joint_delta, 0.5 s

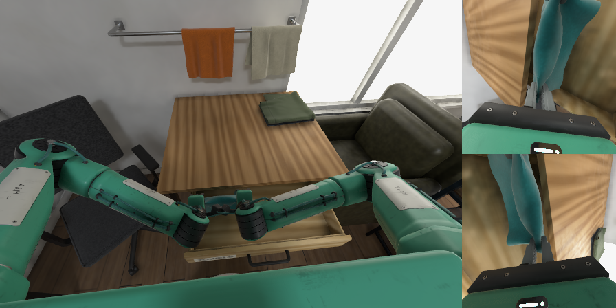R joints 56 31 -102 129 7 -96 11, 441 -78 826, 67 0 -74, 74 -1 67, 11. L joints 76 23 -122 129 17 -91 31, 438 73 823, 67 -1 -75, -75 0 -67, 11. Torso joints 654. Base. Head -6 49. Camera 133 -8 1442, 65 -7 -75, -10 -99 0

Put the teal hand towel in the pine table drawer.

R476496461460424528530495 L461487469460427499522495 T499
